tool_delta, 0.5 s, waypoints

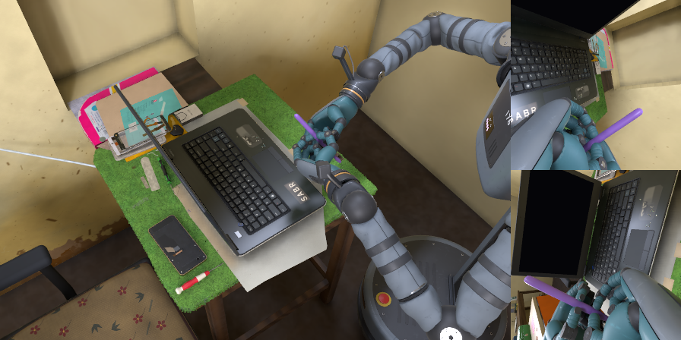R 139 789 645, -17 -2 -99, -75 65 12, 1, tips 18 34 106, 20 54 108, 6 46 63, -10 43 56, -22 42 51. L 127 766 665, 17 -8 98, 79 -59 -18, 0, tips 17 -35 106, 19 -55 107, 6 -44 67, -9 -40 59, -21 -40 53. Camera 959, 0 80 59, 100 0 0

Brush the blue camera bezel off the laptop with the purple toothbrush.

R500500500500500500504t500497500i500502500m500499501r500500500l501499501 L500500500t501492496i500509495m500499496r499499498l500498498
